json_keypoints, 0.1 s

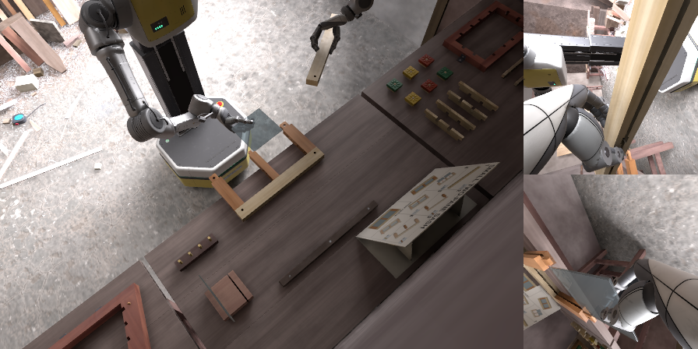R 493 53 12, 74 61 27, 31 4 -95, 0, tips 17 43 134, 26 59 136, 6 57 135, -11 55 130. L 499 461 151, 41 -65 -64, 84 54 0, 41, tips 14 -22 134, 25 -79 135, 7 -80 135, -11 -73 131. Base. Camera 1328 -425 1388, -40 23 -89, 63 77 -8
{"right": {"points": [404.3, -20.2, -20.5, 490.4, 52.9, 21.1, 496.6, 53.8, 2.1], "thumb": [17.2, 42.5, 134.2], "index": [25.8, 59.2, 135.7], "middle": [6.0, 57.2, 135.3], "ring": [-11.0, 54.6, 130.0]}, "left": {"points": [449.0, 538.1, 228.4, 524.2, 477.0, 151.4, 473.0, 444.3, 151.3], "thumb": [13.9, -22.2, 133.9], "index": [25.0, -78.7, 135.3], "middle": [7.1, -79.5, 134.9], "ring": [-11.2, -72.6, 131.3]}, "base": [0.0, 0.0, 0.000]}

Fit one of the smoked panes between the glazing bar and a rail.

{"right": {"points": [405.7, -19.8, -19.2, 492.4, 52.5, 22.5, 498.7, 53.3, 3.0], "thumb": [14.3, 59.8, 127.3], "index": [22.7, 47.9, 130.9], "middle": [5.8, 53.0, 133.4]}, "left": {"points": [448.7, 538.2, 229.3, 517.6, 473.2, 152.1, 478.8, 448.5, 152.0], "thumb": [20.9, -55.9, 123.1], "index": [22.9, -57.4, 129.3], "middle": [6.2, -67.2, 131.6], "ring": [-11.3, -72.5, 131.4]}}
